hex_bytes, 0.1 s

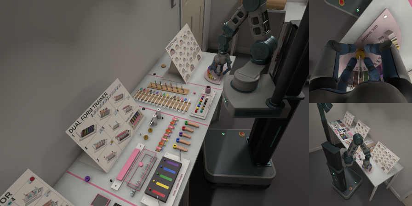R 390 907 1257, -1 100 0, -88 0 48, 34, tips 0 -27 157, 27 0 158, 0 27 157, -27 0 157. Base. Camera 1721, -7 68 73, 99 10 0

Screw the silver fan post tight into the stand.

800800800801807581C8E800800800800800800800800800800800800800800800
